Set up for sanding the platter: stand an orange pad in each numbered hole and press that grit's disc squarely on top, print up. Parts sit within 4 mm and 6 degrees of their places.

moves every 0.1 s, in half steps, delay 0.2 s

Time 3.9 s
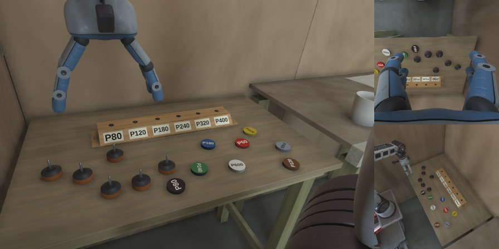C530 R474539342500600500407500462126t518426647i518574647m482574647r482426647e544444284

hold
R510500515499496498500
R529500538499492498500
R552500566498488497500
R569500586497482495500
R576504600495480493500
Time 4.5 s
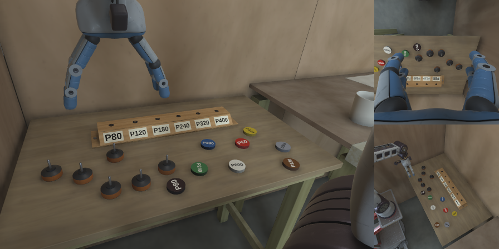C530 R481539351502600499410501456126t518426647i518574647m482574647r482426647e543444286

R581506604495478493500
R580510605497478495500
R583512606497478495500
R583516606495480493500
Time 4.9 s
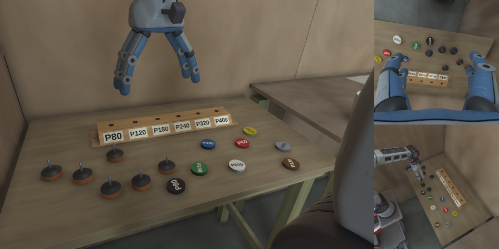C530 R496540369505600496417502445126t518426647i518574647m482574647r482426647e539445295

R583520606495480493500
R580524605494478495500
R580528605494478495500
R577534602497480495500
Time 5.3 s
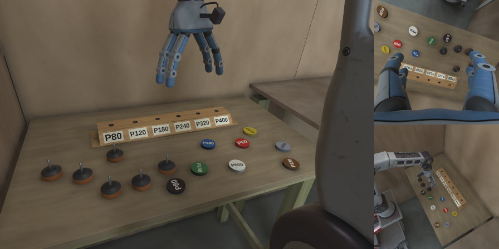C530 R515544393509599491427501431126t518426647i518574647m482574647r482426647e537449311

R573538596497480495500
R562538581497484495500
R547538562498488497500
R529530538499492498500
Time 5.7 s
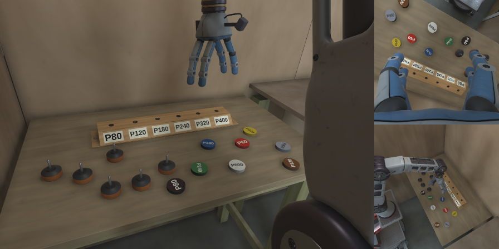C530 R528551409512599489435500424126t518426647i518574647m482574647r482426647e537456328

R514520520
R506508508502498499500
hold
hold
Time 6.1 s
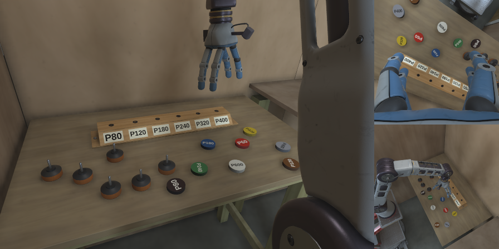C530 R532555415513598489438500421126t518426647i518574647m482574647r482426647e538458334

R496500498499500498500
R481498487490504493500t500504500i500496500m500496500r500504500
R464498474478508483500t500507500i500493500m500493500r500507500
R445502461469512473500t500510500i500490500m500490500r500510500
